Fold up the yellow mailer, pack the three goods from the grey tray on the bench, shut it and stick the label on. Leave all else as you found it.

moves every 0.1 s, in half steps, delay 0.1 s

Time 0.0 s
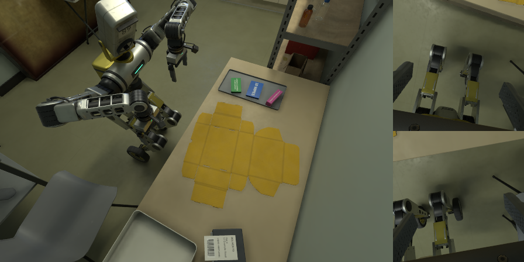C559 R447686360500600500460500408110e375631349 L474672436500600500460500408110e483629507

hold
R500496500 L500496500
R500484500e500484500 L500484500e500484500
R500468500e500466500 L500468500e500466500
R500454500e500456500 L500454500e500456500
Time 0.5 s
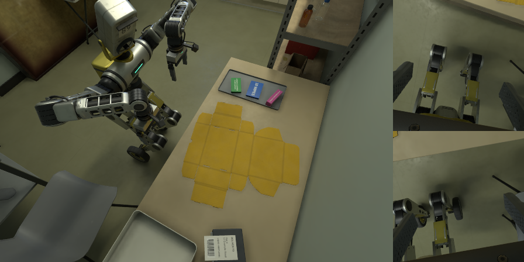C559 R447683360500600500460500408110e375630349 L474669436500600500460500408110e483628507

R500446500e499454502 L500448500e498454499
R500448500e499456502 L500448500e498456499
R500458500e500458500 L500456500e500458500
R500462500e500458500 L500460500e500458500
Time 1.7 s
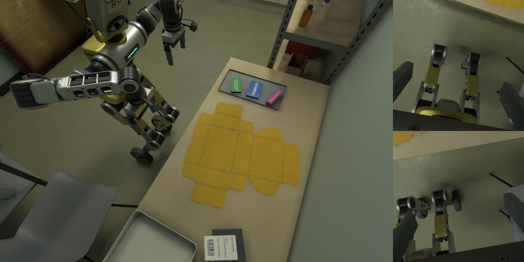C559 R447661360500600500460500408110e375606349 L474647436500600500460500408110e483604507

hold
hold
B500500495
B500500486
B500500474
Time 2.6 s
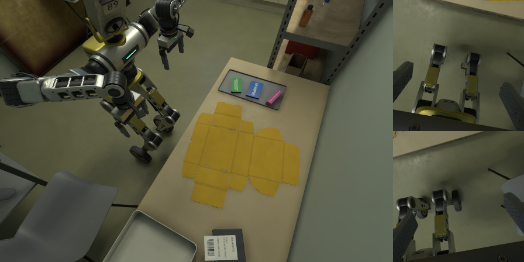C559 R435661355500600500450500413110e362606352 L470647427500600500450500413110e487604497

B500500429
B500500425
B500500423
B500500423
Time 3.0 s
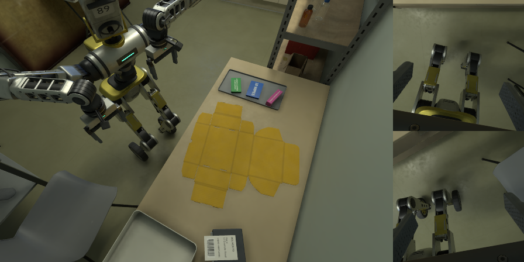C559 R411661348500600500433500426110e339606360 L461647412500600500433500426110e492604476

B500500425
B500500429
B500500435
B500500442
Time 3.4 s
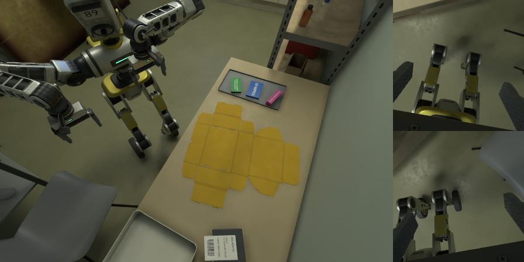C559 R384661347500600500418500443110e318606375 L448647398500600500418500443110e492604453

B500500451
B500500462
B500500473
B500500485
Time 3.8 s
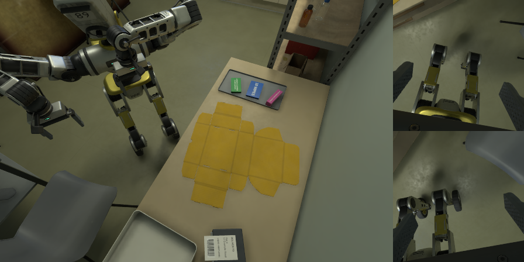C559 R366661350500600500410500457110e304606389 L436647390500600500410500457110e489604436

R503500499 L502500501 B503500495
B513500500
B527500501
B541500500
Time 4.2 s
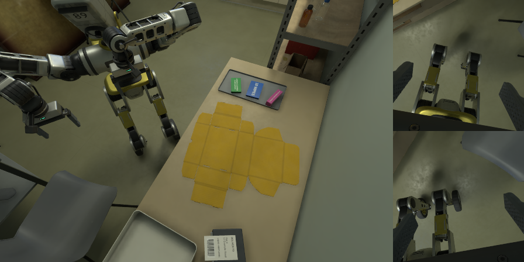C559 R365660349500600499409500458110e304606388 L436647388500600500409500458110e490604434

B552500500
B558500500
B559500500
B555500499
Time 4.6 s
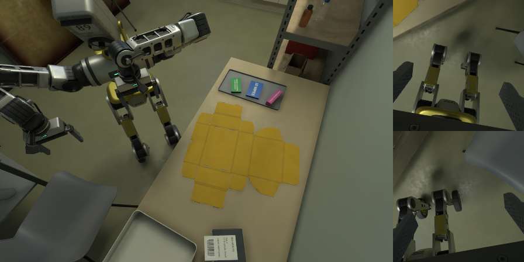C559 R375661326500600500409500458110e316606363 L447647365500600500409500458110e502604409

B547500499
R499498502 B536500500
B521500500
B507500502
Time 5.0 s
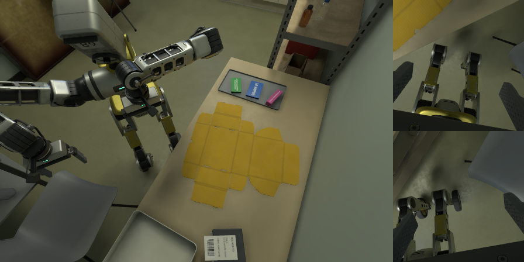C559 R383661310500600500409500458110e322606350 L454647349500600500409500458110e508604396

B500500509
L499498504 B498500521
B499500534
R503500499 B500500546
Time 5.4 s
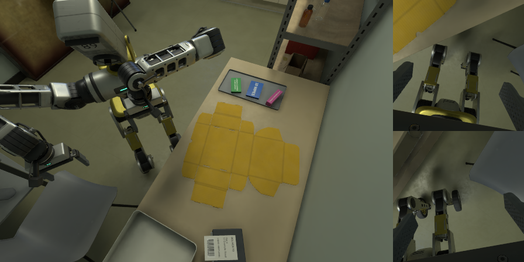C559 R386660308500600500410500455110e325606346 L456647349500600500410500456110e509604397

R502500501 L502500501 B501500556
L502500501 B501500565
R502500501 B501500571
R502500501 B500500575
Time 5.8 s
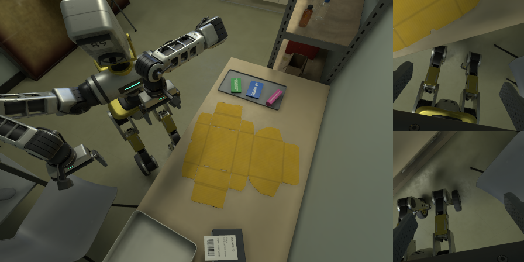C559 R405661305500600500419500442110e339606333 L468647357500600500419500442110e512604413

B500500576
B500500574
B500500570
B500500564
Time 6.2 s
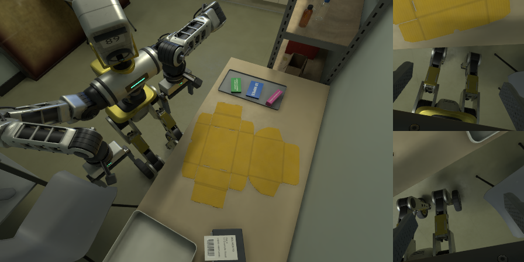C559 R435661308500600500436500423110e366606316 L482647374500600500436500423110e510604441

B500500556
B500500546
R498500499 B500500535
B500500522
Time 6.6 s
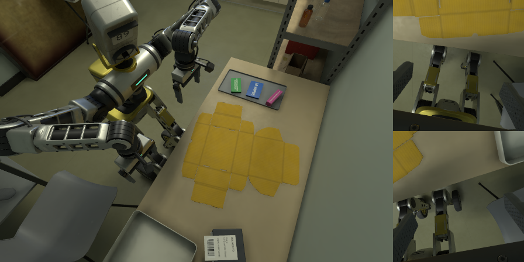C559 R452661312500600500448500415110e379606311 L489647384500600500448500415110e507604453

B500500509
R498500499 L499500497
hold
hold
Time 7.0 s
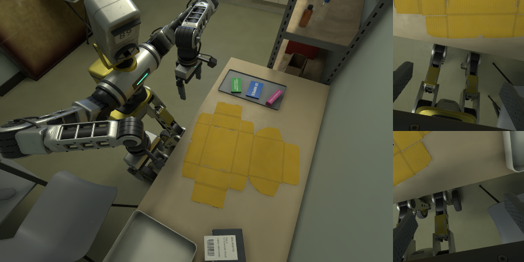C559 R456661314500600500452500413110e383606310 L490647387500600500451500413110e506604457

R500500500
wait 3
R500500500502502501500
R497502501503506499500
R497502503505512498500
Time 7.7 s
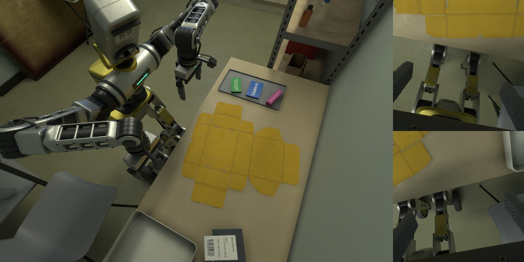C559 R455661314500600500451500413110e383606310 L490647387500600500451500413110e506604457

R494502504507516498500
R494504504511522499500
R494504506513526498500
R493504508516530497500e481506500
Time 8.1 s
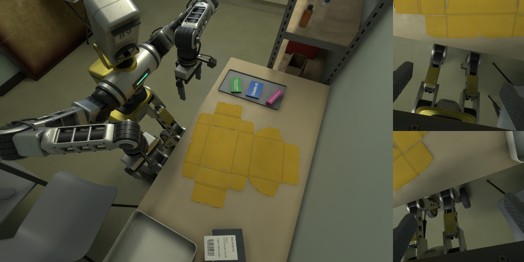C559 R454661315502600506441505419110e381607309 L490647387500600500451500413110e506604457

R490504509518534498500
R490504511522540499500
R492504512523544500500
R494504513527546501500e477514499
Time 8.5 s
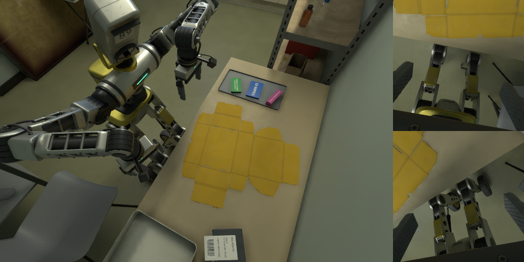C559 R452662317507598520420518443110e375611308 L490647387500600500451500413110e506604457

R494502517530548504500
R496500518534552505500
R497500520538556507500
R499498521541558510500
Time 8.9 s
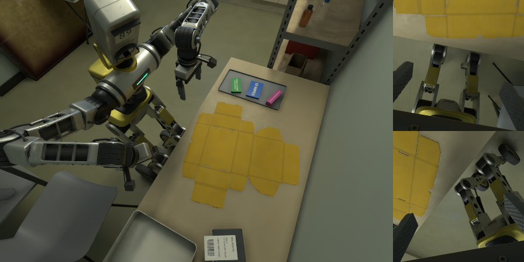C559 R451663321516591539405524482110e370616307 L490647387500600500451500413110e506604457

R500494523546558514500
R504492525551556518500
R507490523554556521500
R509486524559556525500
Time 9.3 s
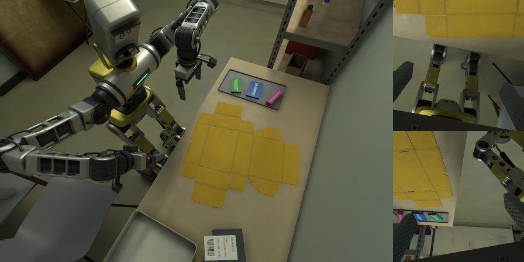C559 R451662325527578557404514525110e366621306 L490647387500600500451500413110e506604457

R509480524564554528500e480546491
R512478521567550532500e482550490
R516476520572544537500e487548489
R519472519577540541500e493548489
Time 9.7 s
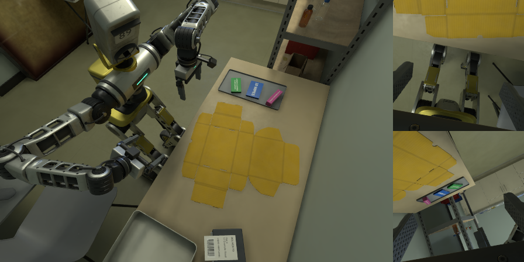C559 R454658330540553575423475559110e361630305 L490647387500600500451500413110e506604457

R520468515580536544500e495550490
R523464512583530548500e499552489
R531462509591524550500e506556487
R544460500596522552500e516560484
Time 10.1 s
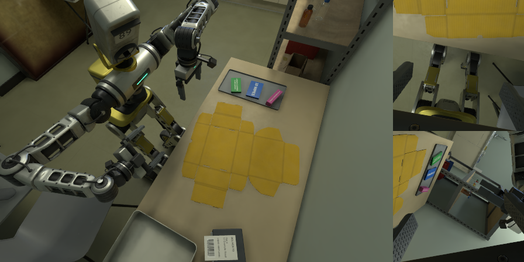C559 R459650334551514585461416538110e361644302 L490647387500600500451500413110e506604457

R564456486606520554500
R588460471609524552500
R602478457598528548500e537556483
R604498451579532540500e538544488
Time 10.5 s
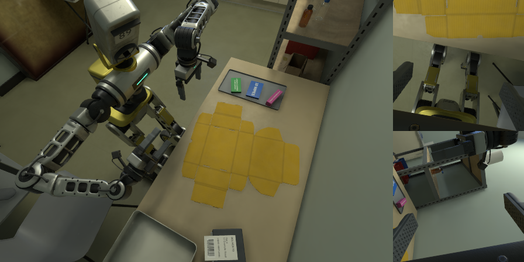C559 R472642331564478574495403475110e365655299 L490647387500600500451500413110e506604457

R598516454562534536500e537536490
R591538457548534538500e537532492
R583550463537532540500e536528493
R575564473532528543500e538526494
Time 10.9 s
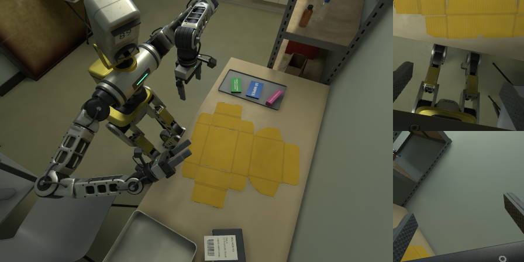C559 R493644321585469542508428431110e374664297 L490647387500600500451500413110e506604457

R565574482529526546500
R555584494524522548500
R544590507520518551500e541516497
R533592520518512553500e543516498
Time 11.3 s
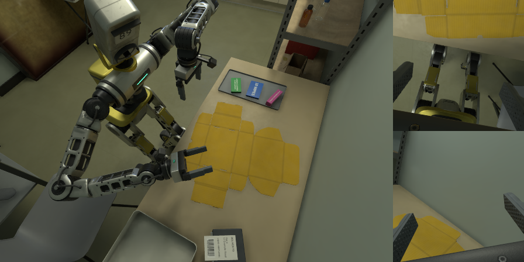C559 R508660318598493521515450415110e383669295 L490647387500600500451500413110e506604457

R521594531515508554500e545512499
R509594535513506553500
R498588537513506555500
R489584538511504554500
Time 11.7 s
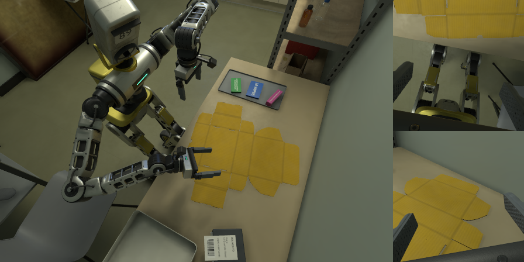C559 R513680324594529515524469408110e392672295 L490647387500600500451500413110e506604457

R481576536511504554500
R473570531511506554500e542490500
R466560524509508554500e540482499
R463548515510512552500e540482501
